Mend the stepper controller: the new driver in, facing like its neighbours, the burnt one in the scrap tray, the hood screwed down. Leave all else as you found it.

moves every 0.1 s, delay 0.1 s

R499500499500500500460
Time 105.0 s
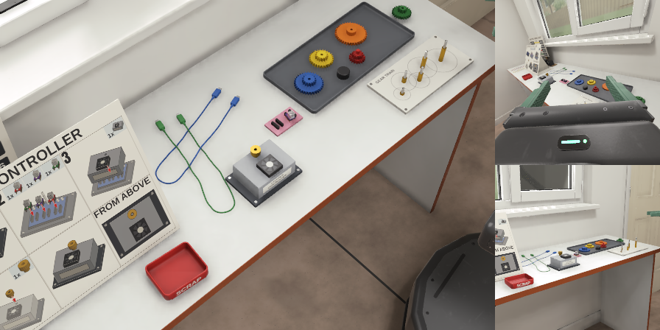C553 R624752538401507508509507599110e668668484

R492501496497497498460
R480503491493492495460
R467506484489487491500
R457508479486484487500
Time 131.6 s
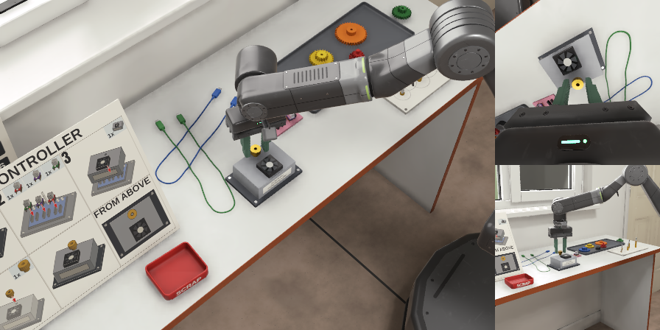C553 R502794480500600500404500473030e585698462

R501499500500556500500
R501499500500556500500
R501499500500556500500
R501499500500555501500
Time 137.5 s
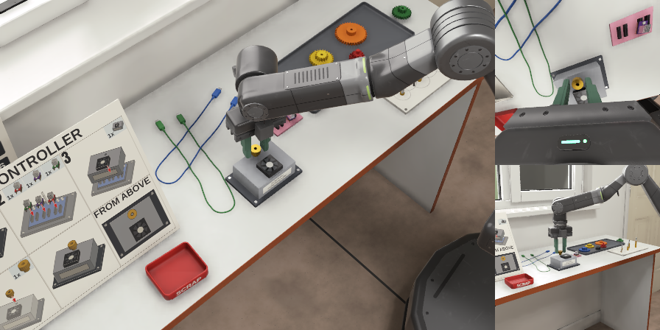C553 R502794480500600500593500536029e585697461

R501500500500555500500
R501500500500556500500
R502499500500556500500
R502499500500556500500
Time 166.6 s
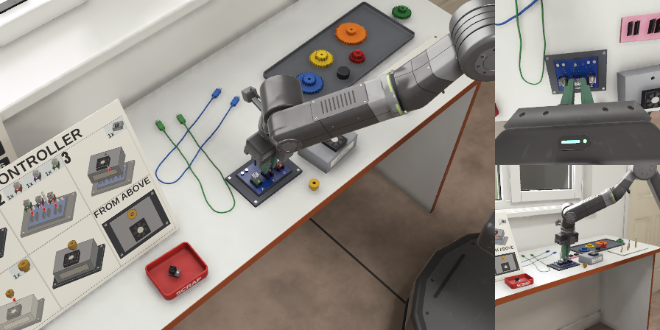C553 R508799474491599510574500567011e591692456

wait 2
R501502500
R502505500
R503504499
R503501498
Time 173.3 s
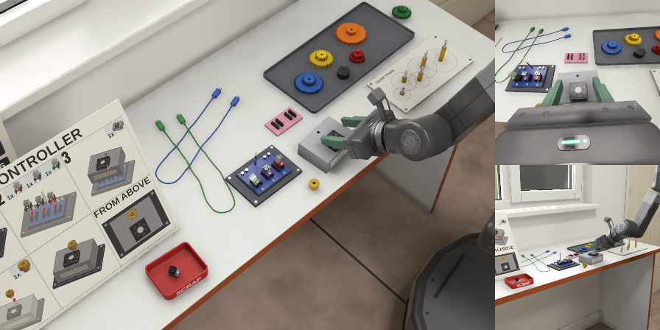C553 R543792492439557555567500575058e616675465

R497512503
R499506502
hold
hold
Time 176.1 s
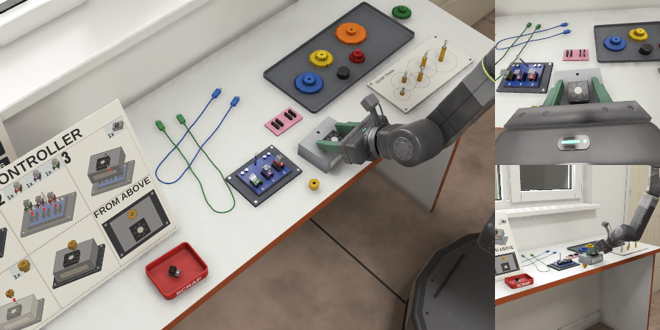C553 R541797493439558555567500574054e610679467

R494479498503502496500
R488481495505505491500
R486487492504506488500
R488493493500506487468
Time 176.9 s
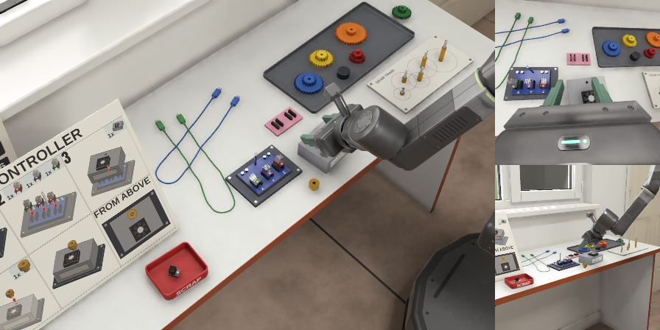C553 R532787489463572559573483566054e613677455

R486500492477503492500
R487500492474502495500
R487501493471500498500
R487503493469498500500
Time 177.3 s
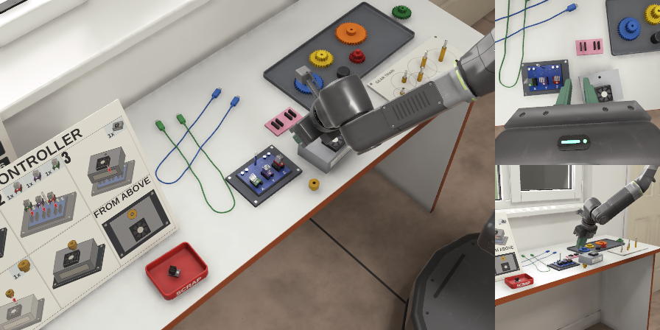C553 R526788486475591534575495566022e611678456

R487506493469496503500
R487509492471495506500
R488516493477496505500
R490521494484498503500
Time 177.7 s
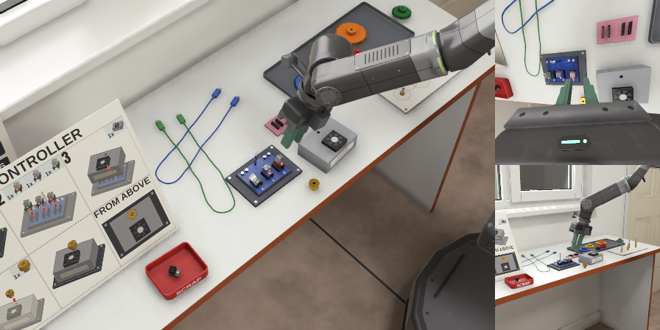C553 R519790482471595490571528565022e608680465

R494515496491499501500
hold
hold
hold
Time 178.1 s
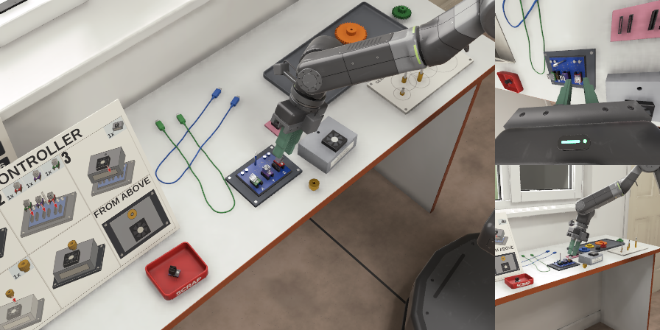C553 R516797481470592475569539561022e602684469

hold
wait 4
R500504499500499499500
R498509497500498498500
R497511497
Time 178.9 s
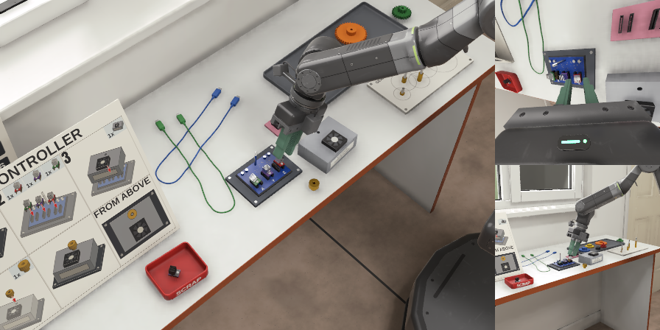C553 R516798480471592475569538562022e601684469

R498510497
R500505498
hold
hold
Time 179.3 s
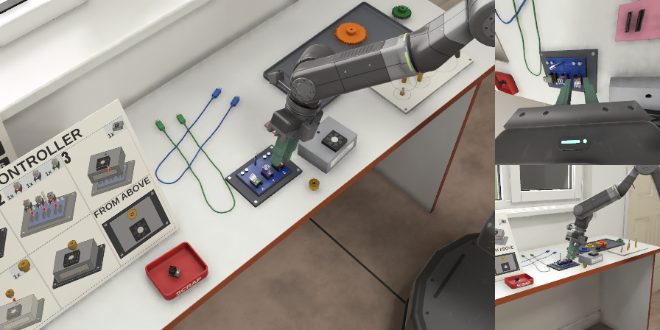C553 R515801479472593475568538562022e598686469

R501499501500500500478
hold
hold
hold
hold
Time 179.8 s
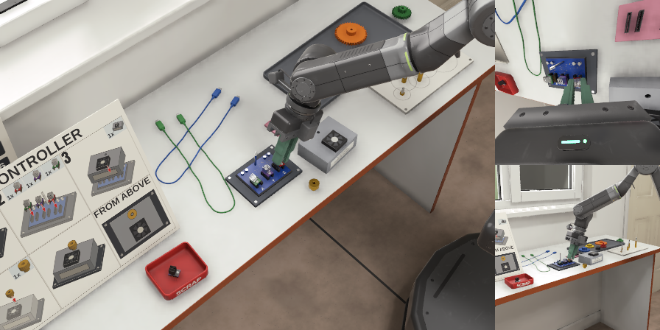C553 R515801479472593475568538562011e598686469

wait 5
R501499500504500495500
R501499500508500491500
R501499500509500490500
R501499500509500490500
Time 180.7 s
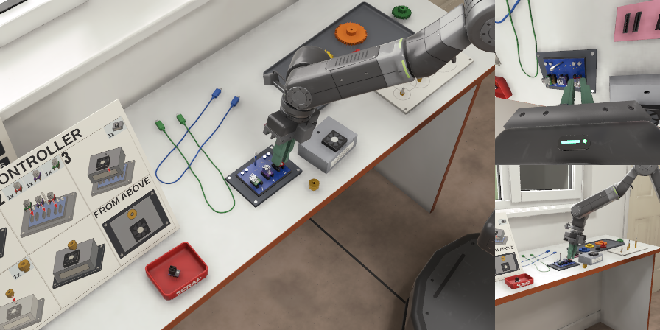C553 R515801479480596482571527565011e597687467

R501499499509500490500
R501499499509500490500
R501500499508500491500
R501501500506500493500
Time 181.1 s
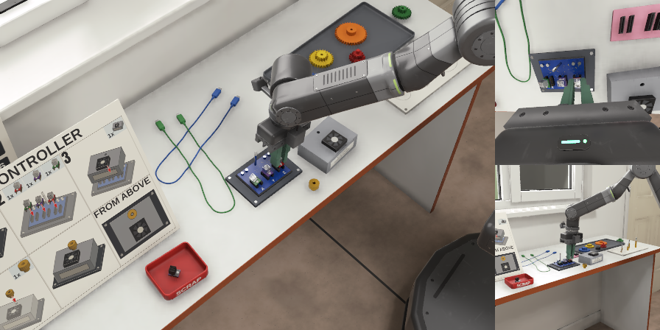C553 R514801479495600495574507567011e593690463

R501503500504500496500
R501505500
hold
hold
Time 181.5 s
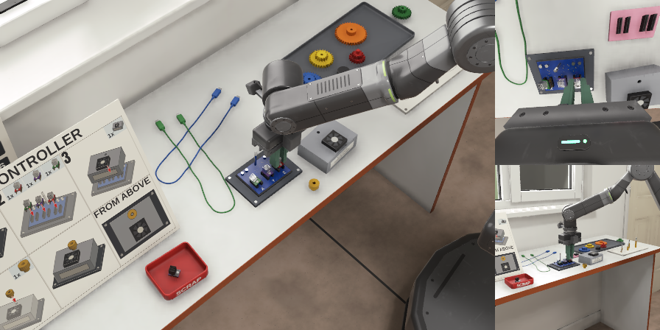C553 R514801479499600500574500567011e590692461

hold
R501508500499500499506
R500511500
R500510500500500500500
hold
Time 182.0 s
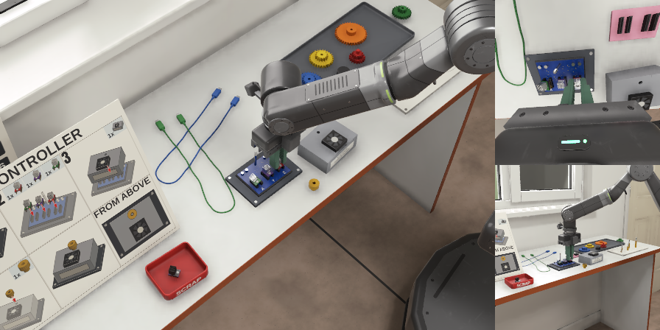C553 R514802479501600500574500567011e589693461

hold
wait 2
R500503499
R501498499
R501497499
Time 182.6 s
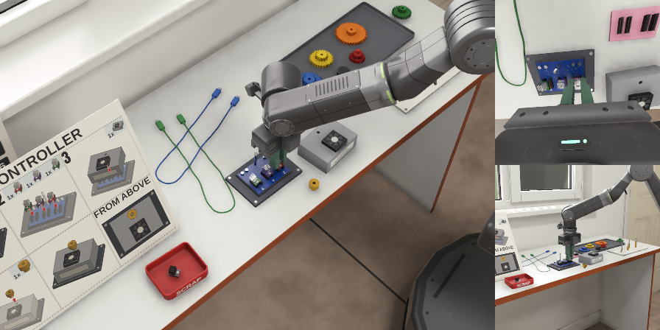C553 R514802479500600501574499567011e589693461

hold
hold
R500499500499500501490
R500500500499500501511
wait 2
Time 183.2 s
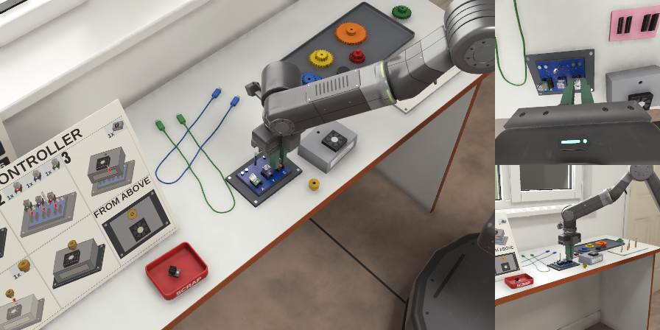C553 R514802479500600500574500567011e590693461

hold
hold
hold
hold
hold
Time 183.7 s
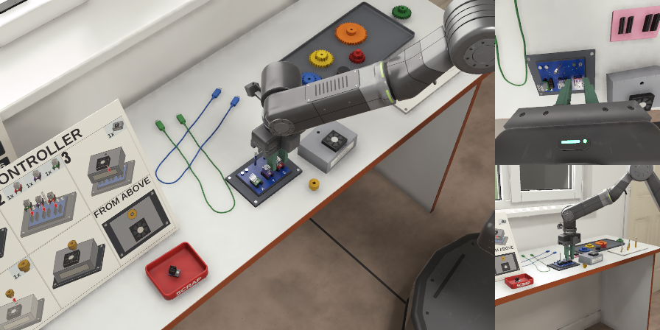C553 R514802479500600500574500567022e589693461

R501491500
R501483499501500499500
R497479495503500497500
R491480491505500494500
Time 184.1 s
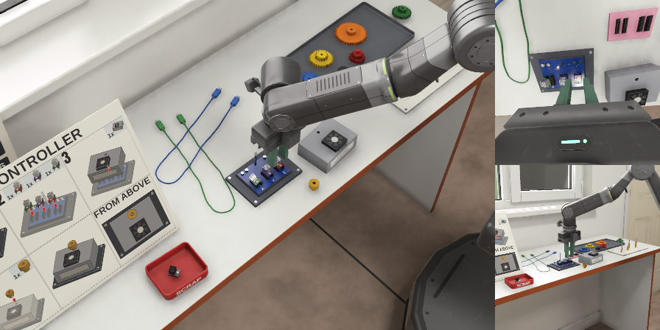C553 R514798478501600501574499567022e591692461

R486487487508500491500
R482495484511500488500
R482500482511500487500
R482502483511500488500
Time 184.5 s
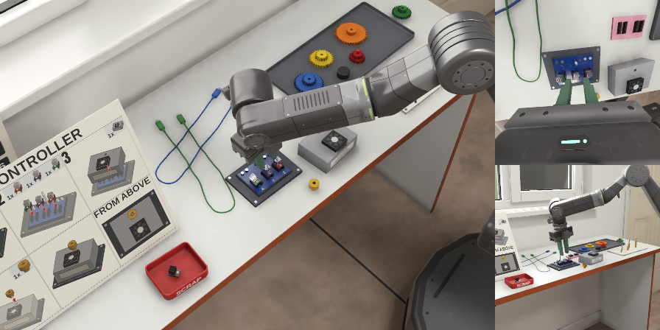C553 R507793472516598514572479566022e584698455

R485506486509500491500
R489510489505500494500
R495507494
R499502498501500500500
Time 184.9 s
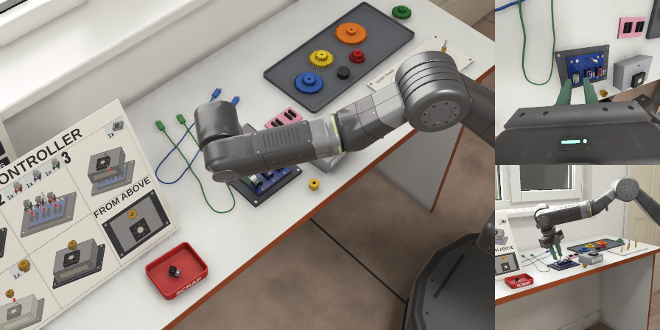C553 R500797467527593524569464563022e573713448

hold
R501500500
hold
hold
hold
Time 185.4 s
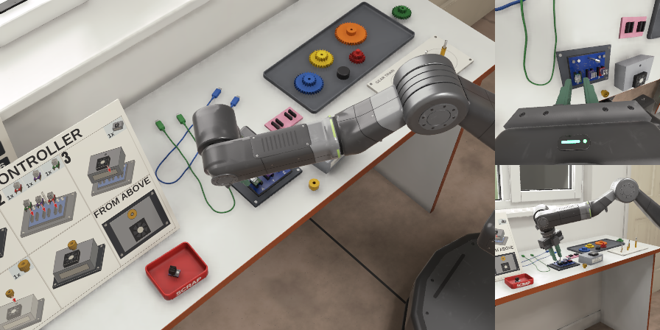C553 R500797466527593525569464562022e572714447

hold
R503503502
R504507503
R504509504
R504509503
hold
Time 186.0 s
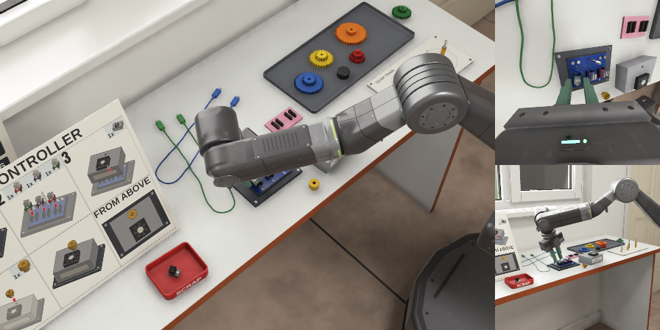C553 R501800467527593525569464562022e572714448

R502501500
R501499500
R501499500500500500478
hold
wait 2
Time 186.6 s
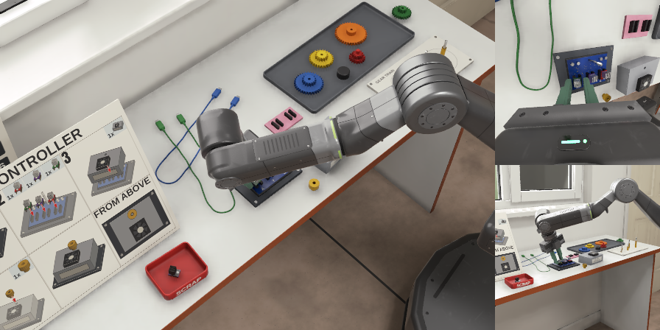C553 R502801468527593525569463562022e572714448

hold
hold
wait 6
R501499500496500504500
R502499501493500508500
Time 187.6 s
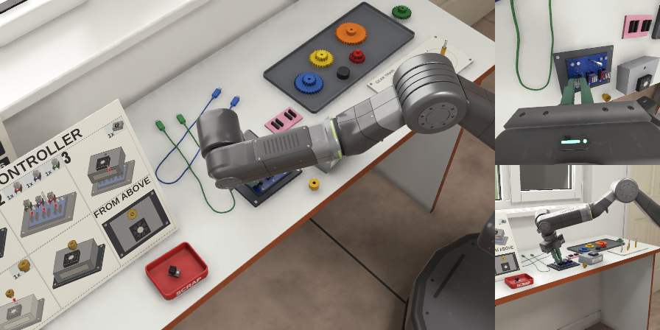C553 R502801468527593525569463562011e572714448

R502499501491500510500
R502499501491500510500
R502499501491500510500
R502499501491500510500
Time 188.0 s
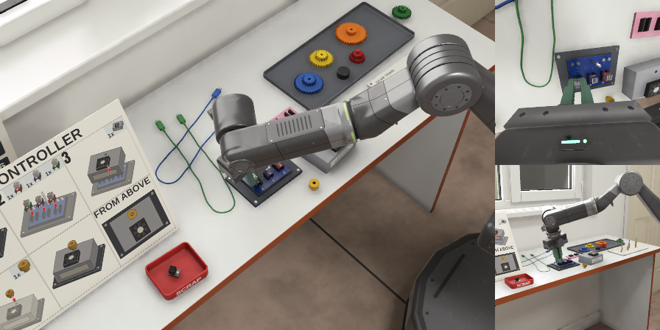C553 R502801468514598513573481566011e578706452

R502500501492500509500
R502501501494500507500
R501502501496500504500
R501503500
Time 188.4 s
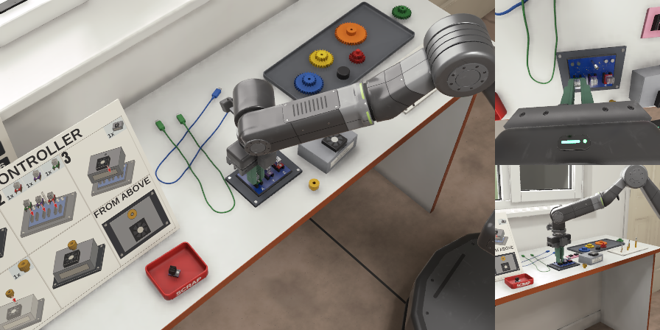C553 R502802468501600501574498567011e583700455

R501503500
R501503500
hold
hold
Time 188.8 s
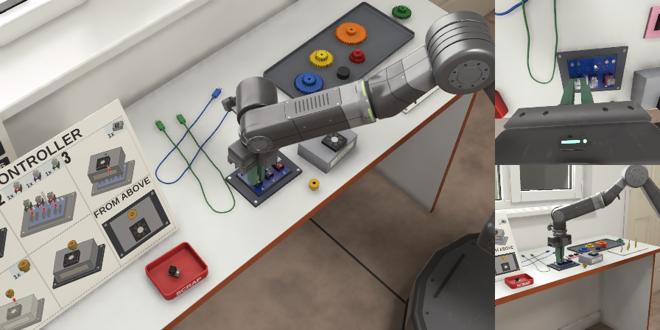C553 R502802468500600500574500567011e583699456

R501505500500500500506
R500508500
hold
R500508499
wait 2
R500503500
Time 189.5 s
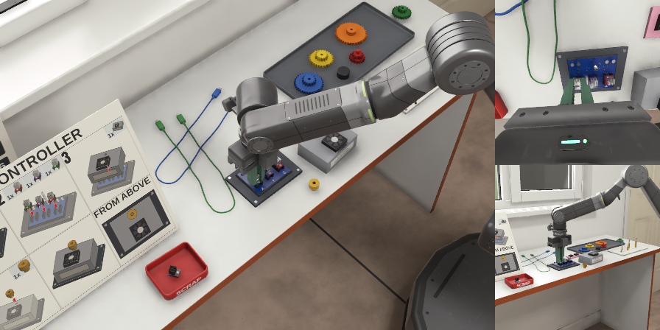C553 R502802468500600500574500567011e583700456

R500498500
R500497500
hold
hold
R500499499500500501490
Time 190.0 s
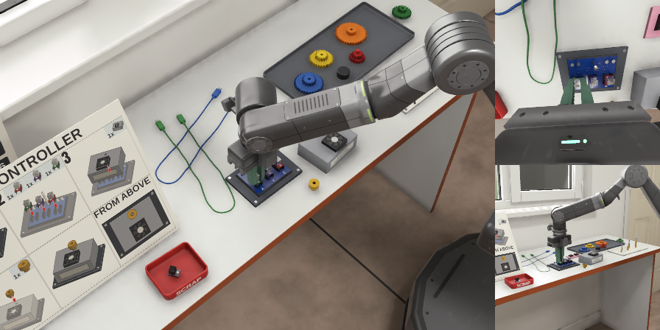C553 R502802468500600500574500567011e583700456

R500500499500500500511
hold
hold
hold
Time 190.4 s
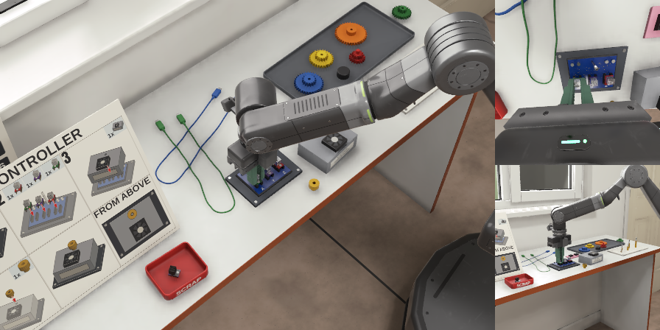C553 R502802468501600500574499567011e583700456

hold
hold
hold
hold
hold
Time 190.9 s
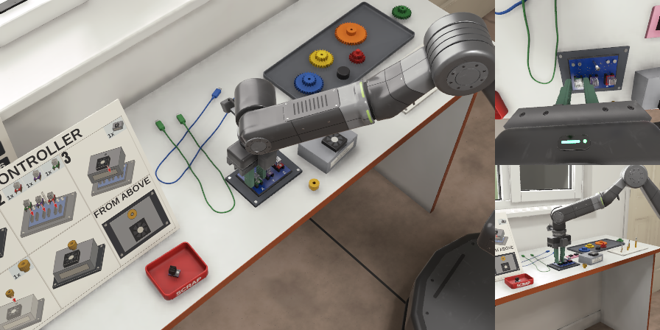C553 R502802468501600500574500567022e583700456

hold
hold
R502498501
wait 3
R501491500
R502481501502501501500
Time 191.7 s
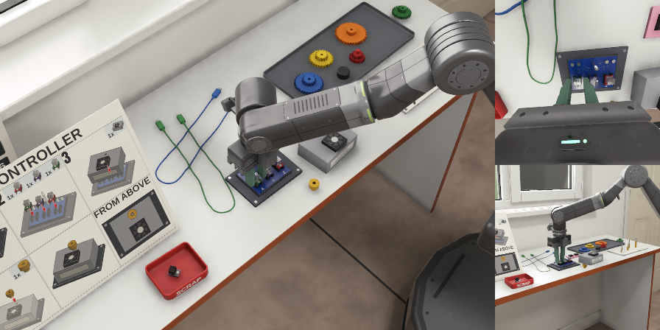C553 R502802468501600500574500567022e583700456

R508470504514503504500
R516467508527504507500
R523474511534503510500
R527487515536501511536
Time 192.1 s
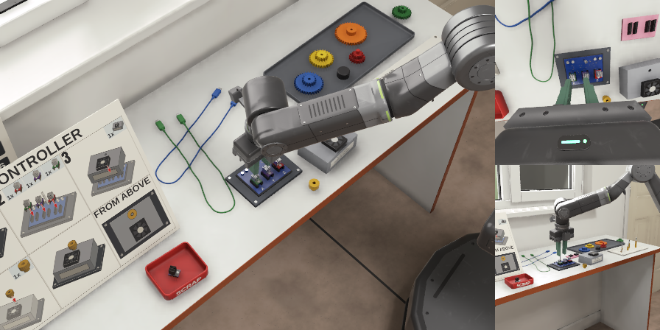C553 R505791470495598520577491564022e590692451

R529495516534497512500
R531498517530493512500
R532499517523490513500
R532499517516488514500
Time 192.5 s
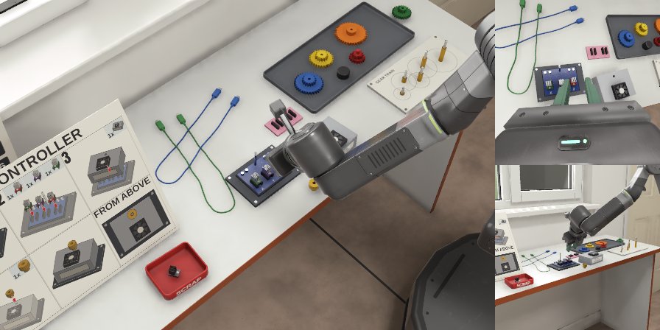C553 R517788477478575563578474557039e600686445

R532499518509487514500
R532500518503488514500
R530501517497490513500
R528502515493492512500
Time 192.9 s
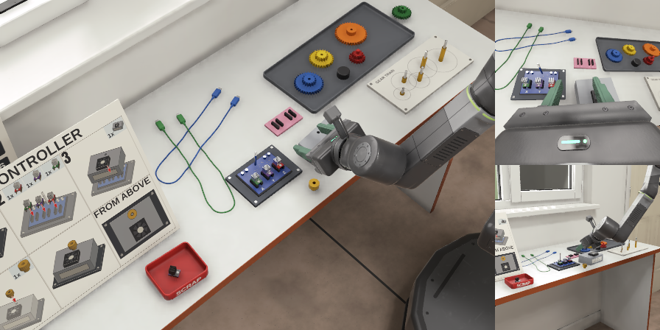C553 R531788485453557567572481567058e609679452

R526505514491494509500
R522508511491496506500
R513506507
hold
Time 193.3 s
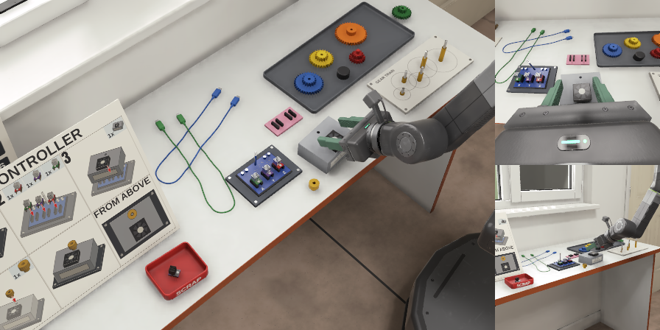C553 R542790491439557556567498574058e617675464

hold
hold
hold
hold
R500499500
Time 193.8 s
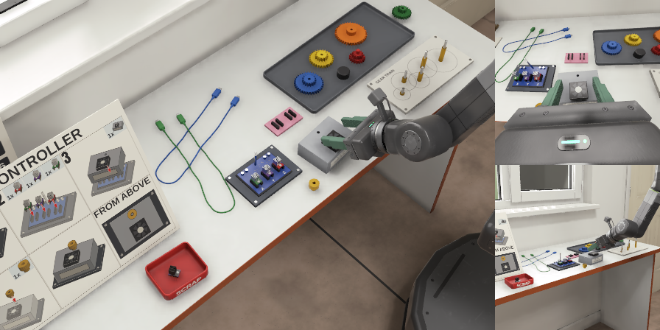C553 R543791491439557555567500575058e617675465

hold
R500500500
R500500500
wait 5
R499506503
R496512505499501500500
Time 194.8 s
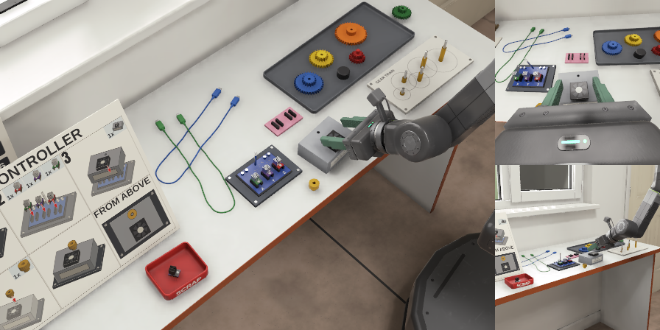C553 R543791491439557555567500575058e617675465

R495514506
R497511504500500500500
R500506502
R501502500
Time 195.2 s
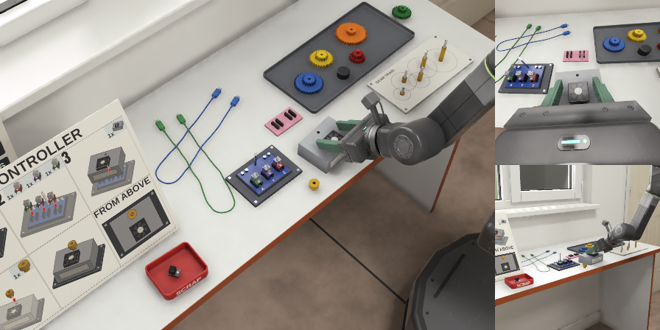C553 R541796493439558555567500574058e611678467

R501500500
R501500500500500500460
R501499500500500500460
R501499500500500500460
hold
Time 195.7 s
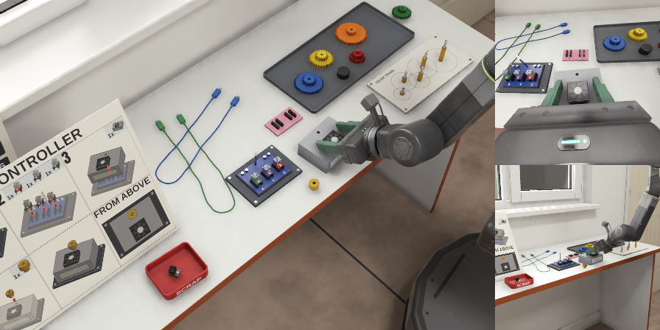C553 R541797493439558555567500574058e610679467

R500500500500500500460
hold
hold
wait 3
R501482500
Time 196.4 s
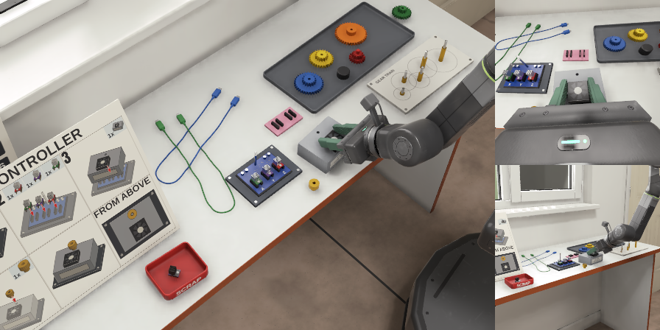C553 R541797493439558555567500574039e610679467

R500464500
R495453497
R485454492500501501500
R469469484500503501500
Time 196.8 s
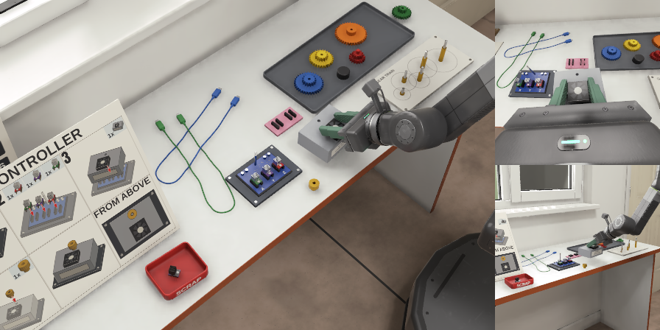C553 R540784493440558555567500574039e622673464

R456488477501504500500
R449498474501505500500
R449500474500504500500
R455507476500503500500
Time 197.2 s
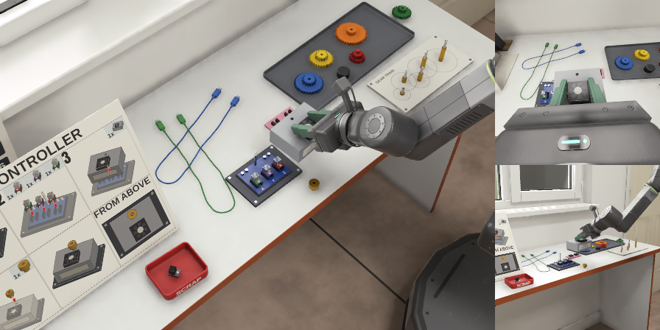C553 R523777484443558558571499570039e616675456

R463515480500503501500
R479521488
R494523496
R501522501
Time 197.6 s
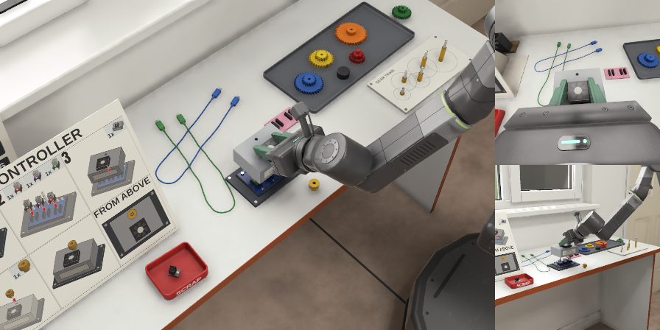C553 R507783475445558561574499567039e601684449

R501519501
R501510501
R502503500
R502499500
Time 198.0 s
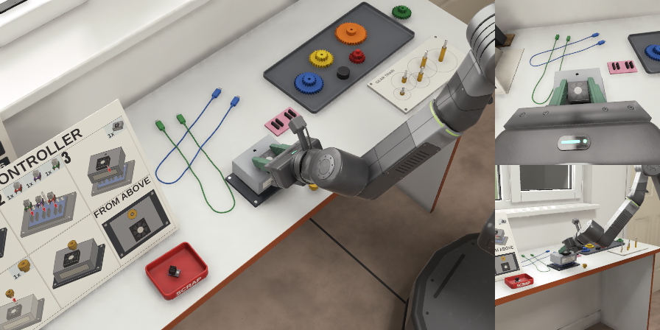C553 R506791475445557560574500568039e596688449

hold
hold
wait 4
R502503501
R502507501
